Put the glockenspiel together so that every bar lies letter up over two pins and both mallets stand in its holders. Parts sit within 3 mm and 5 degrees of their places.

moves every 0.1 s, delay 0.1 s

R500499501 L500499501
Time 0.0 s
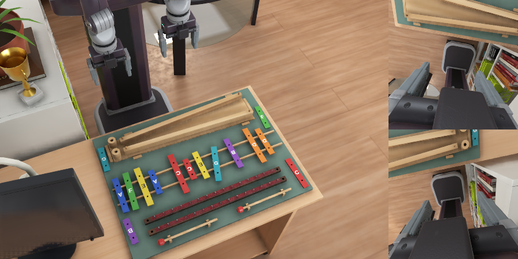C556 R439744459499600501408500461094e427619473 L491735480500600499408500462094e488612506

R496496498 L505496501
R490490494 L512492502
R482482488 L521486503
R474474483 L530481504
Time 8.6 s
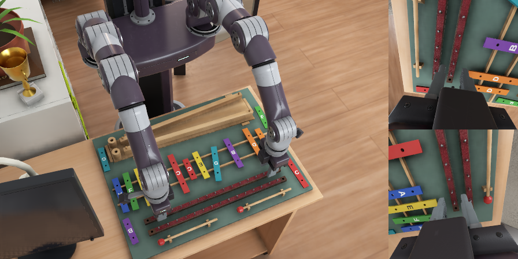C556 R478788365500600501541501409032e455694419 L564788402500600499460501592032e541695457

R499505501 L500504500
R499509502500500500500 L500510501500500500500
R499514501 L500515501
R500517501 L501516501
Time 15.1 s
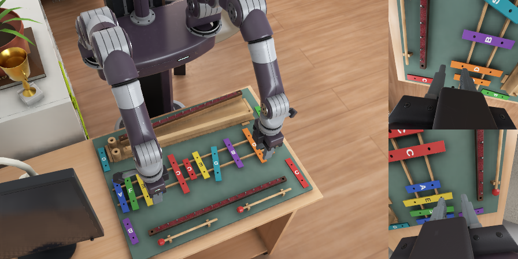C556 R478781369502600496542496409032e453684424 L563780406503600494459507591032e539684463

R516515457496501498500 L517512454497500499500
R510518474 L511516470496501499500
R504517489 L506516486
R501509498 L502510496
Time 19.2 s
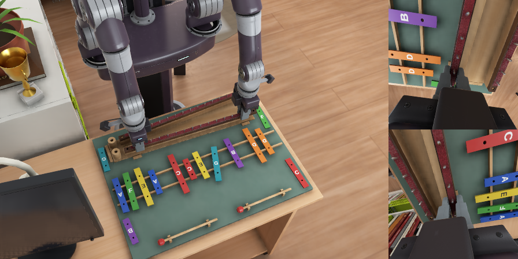C556 R459785421500600501536501407015e447663445 L547785453501600499465501594015e533665482

R496500510 L495500509
R495501512 L494501512
R495502511 L494501511
R497502507 L496502507
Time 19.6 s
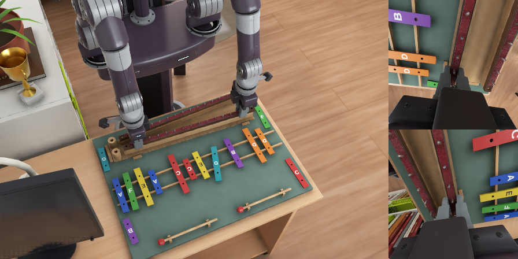C556 R457786425500600501536501407015e446663446 L545785457501600499465501594015e532665484

R499503503 L498503502
R500505501 L499504501
R500506500 L499506500
R500506501 L499506501
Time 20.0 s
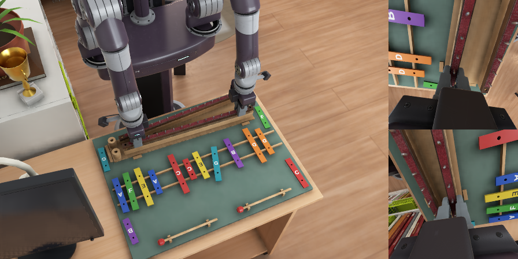C556 R457788426500600501536501407015e447664445 L544787458500600499465501594015e533666483

R500506501 L499506501
hold
hold
hold
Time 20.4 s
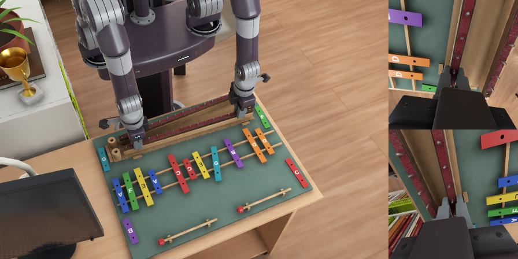C556 R457790426500600501536501407015e448665444 L544789458500600499465501594015e533667482

R500500501500500500511 L499499501500500500511
hold
hold
hold
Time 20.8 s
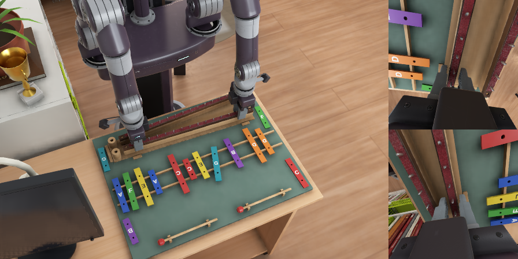C556 R457790426500600501536501407026e448666443 L544789458500600499465501594026e533667482

R500493500 L500495500
R500483501 L500487500
R498473502500507500500 L501482498500498500500
R495467503500520500500 L503483493500496500500
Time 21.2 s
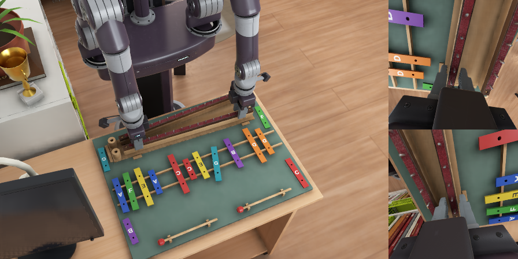C556 R457784426500600501532501405026e446661448 L544785457500600499464501593026e532664484

R486470506500532500500 L506487484500486500510
R472480512501541500500e479483517 L509492476500471500500
R462489516501547500500e477487512 L512496470500460500500
R458496517500549500500e477491510 L514499465500455500500
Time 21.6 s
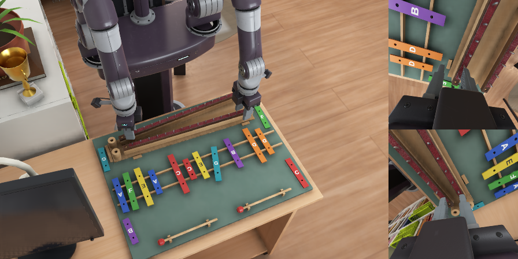C556 R448775429501600501485501401026e437653456 L548781449500600499438501578036e533665481

R461499516500548500500e480495508 L514501465500454500500
R466500515500548501500e483498509 L513502467500454500500
R474500512500544501500e487498508 L511505472499454499500
R482499509500536501500e492500506 L509508478499454499500
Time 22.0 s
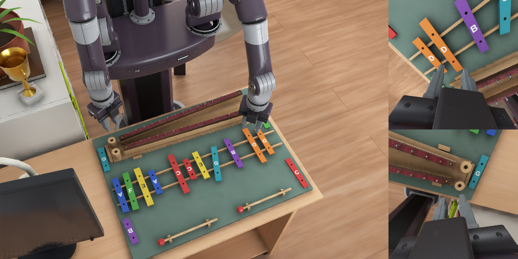C556 R433774435501600500424501435026e429651460 L554782435500600500402500520036e536672474

R489499506501524501500e495499502 L506509485499459500500
R495500503501511501500e498500499 L503510492499466500500
Re500500499 L501507498499477500500
L500502500500490500500
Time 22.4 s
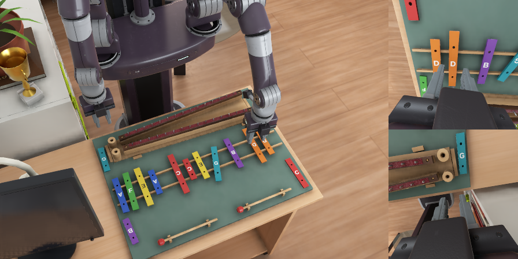C556 R430774437500600500408500460026e428651461 L556787429500600500407500464036e537676470

R499499501500500500500
hold
hold
L500509501499500500493
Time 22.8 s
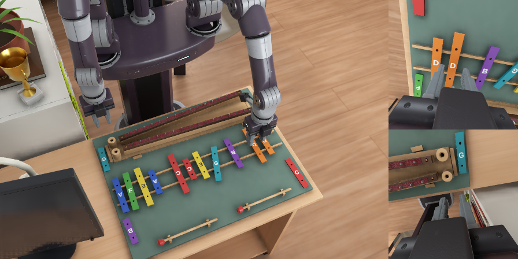C556 R429774437500600500408500460026e428651461 L556787429500600500408500460036e537677470

L500517502
L500518501
L500514501500501499500
L500508501
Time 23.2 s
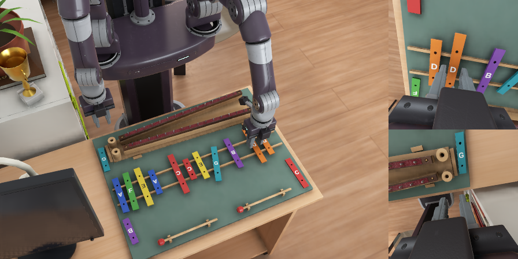C556 R429774437500600500408500460026e428651461 L556794429500600499408500460029e539681468

L499502501500500500471
hold
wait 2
L500498501
L500491501
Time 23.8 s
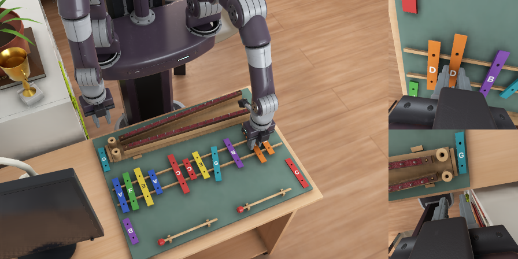C556 R429774437500600500408500460026e428651461 L556795429500600500408500460019e539682467

L500482501
L497471505
L493464513
L485472530500500500500
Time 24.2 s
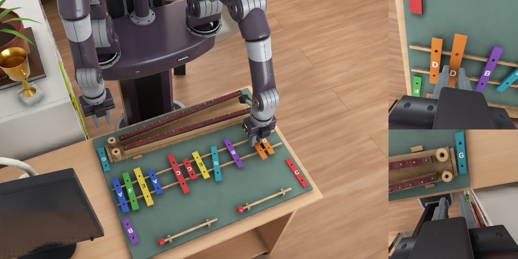C556 R429774437500600500408500460026e428651461 L555786430500600499408500460019e536673473

L478484545
L474494552
L474498553
L476501549
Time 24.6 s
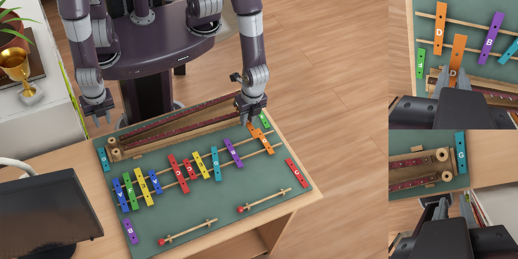C556 R429774437500600500408500460026e428651461 L546780449501600498408500460019e530662485

L479503542
L485504531
L490505520
L495503510
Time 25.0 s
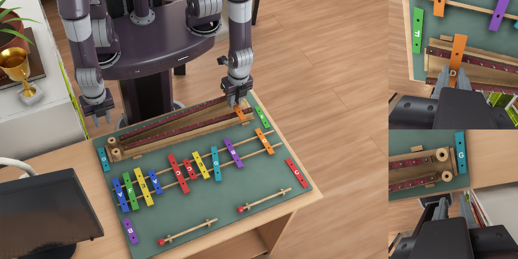C556 R429774437500600500408500460026e428651461 L538781464500600499408500460019e527660490

hold
hold
hold
L500501502
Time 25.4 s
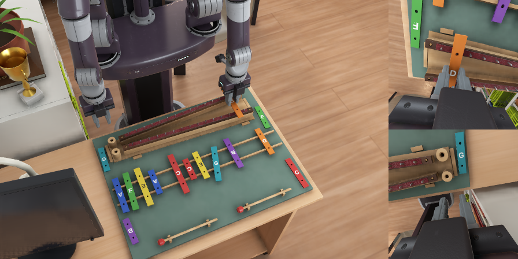C556 R429774437500600500408500460026e428651461 L537782466500600499408500460019e527660490

L500502502
L500503502
L500504501
L500506500
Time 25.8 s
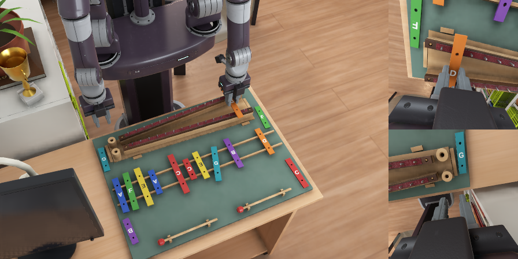C556 R429774437500600500408500460026e428651461 L537784466500600499408500460019e528661489

L500506500
L499505501
L499503501
L500502500
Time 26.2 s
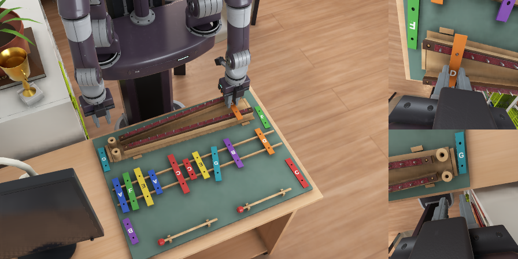C556 R429774437500600500408500460026e428651461 L537786466500600499408500460019e528663487

hold
hold
L500500501500500500510
L500500501500500500506
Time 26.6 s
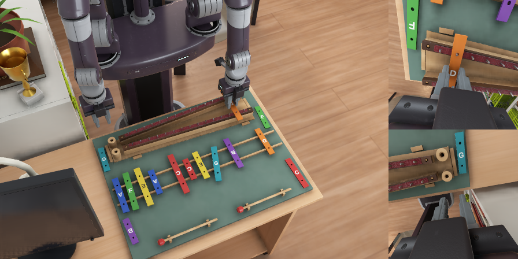C556 R429774437500600500408500460026e428651461 L537786466500600500408500460029e529663487

L500498501
L500491501
L499485499
L496487489500502500500
